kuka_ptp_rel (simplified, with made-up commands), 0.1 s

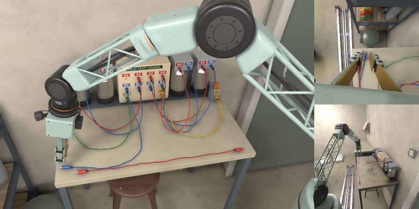R joints 24 48 77 3 43 -16, 946 -391 66, 21 -5 -98, -17 -98 1, 24. Torso joints 15. Base. Camera 772 299 847, -20 -75 -63, -97 22 4

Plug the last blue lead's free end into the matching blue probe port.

PTP_REL {A1 -0.09, A2 0.11, A3 -0.17, A4 0.00, A5 0.05, A6 0.10}
